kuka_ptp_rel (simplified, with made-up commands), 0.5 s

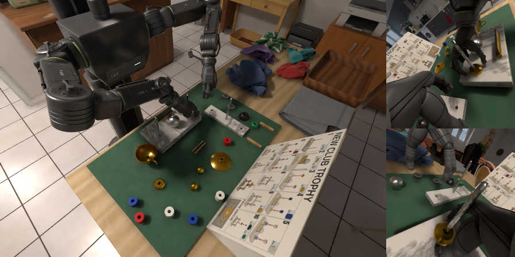R joints 100 19 -114 121 46 -48 98, 404 83 60, -14 22 -96, 86 50 -1, 57, tips 12 6 105, 20 72 106, 5 78 105, -8 34 52, -18 33 49. L joints 118 76 -123 135 80 -46 17, 405 200 112, 0 0 -100, -71 70 0, 60, tips 13 -4 104, 20 -76 105, 5 -76 106, -8 -34 55, -18 -33 50. Torso joints 643. Base. Camera 777 -321 657, -39 47 -79, 74 67 3

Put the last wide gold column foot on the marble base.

R: PTP_REL {A1 10.20, A2 10.23, A3 0.69, A4 1.56, A5 13.56, A6 1.12, A7 -6.52}
R: GRIP(54.3)
R: SET_middle({middle_x 0.5, middle_y -6.5, middle_z 0.0})
R: SET_ring({ring_x 0.0, ring_y -0.1, ring_z 1.4})
L: PTP_REL {A1 -0.11, A2 -0.45, A3 0.04, A4 0.01, A5 -0.32, A6 0.11, A7 0.61}
L: GRIP(59.9)
